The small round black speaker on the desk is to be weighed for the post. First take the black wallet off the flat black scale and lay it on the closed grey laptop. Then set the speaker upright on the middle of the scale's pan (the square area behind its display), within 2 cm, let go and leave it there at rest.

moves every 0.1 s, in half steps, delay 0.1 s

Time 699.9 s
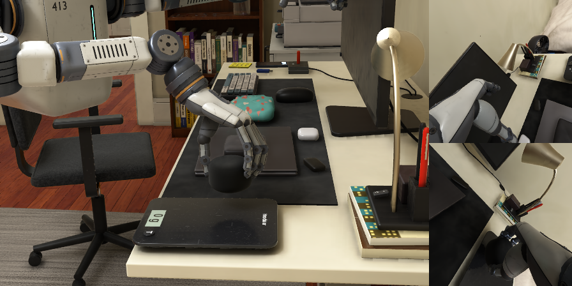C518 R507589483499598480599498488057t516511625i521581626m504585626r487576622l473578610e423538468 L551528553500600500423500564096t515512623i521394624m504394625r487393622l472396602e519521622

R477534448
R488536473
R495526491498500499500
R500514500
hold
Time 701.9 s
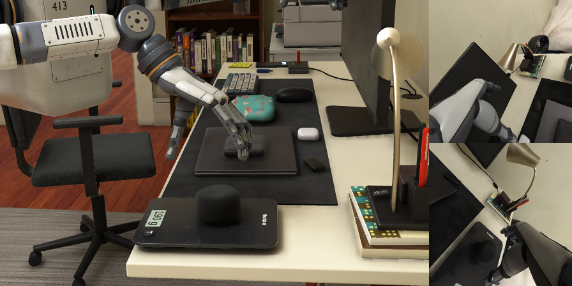C518 R498575476500598479599498488096t515489623i521604625m504604625r487605622l472603603e411532464 L551528553500600500423500564096t515512623i521394624m504394625r487393622l472396602e519521622

R455462524
R475482513l500501500
R491494505l500501499
hold
hold
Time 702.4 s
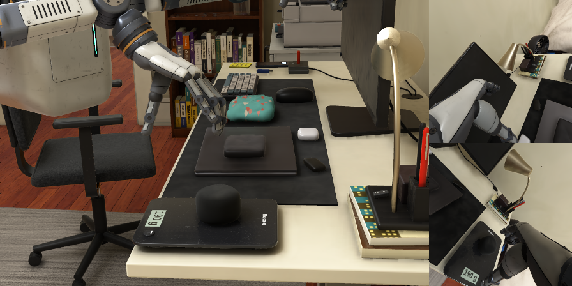C518 R490568480500598479599498488096t515489623i521604625m504604625r487605622l473600604e405528462 L551528553500600500423500564096t515512623i521394624m504394625r487393622l472396602e519521622

hold
hold
hold
hold
hold
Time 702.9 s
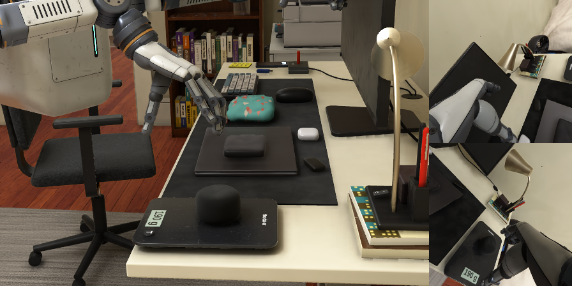C518 R490568480499598479599498488096t515489623i521604625m504604625r487605622l473600605e405528462 L550528553500600500423500564096t515512623i521394624m504394625r487393622l472396602e519521622

hold
hold
hold
hold
hold
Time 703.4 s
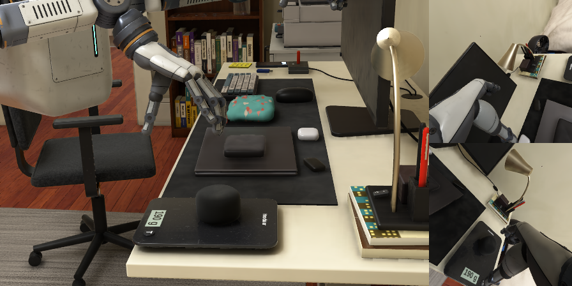C518 R490568480499598479599498488096t515489623i521604625m504604625r487605622l473600605e405528462 L550528553500600500423500564096t515512623i521394624m504394625r487393622l472396602e519521622

done
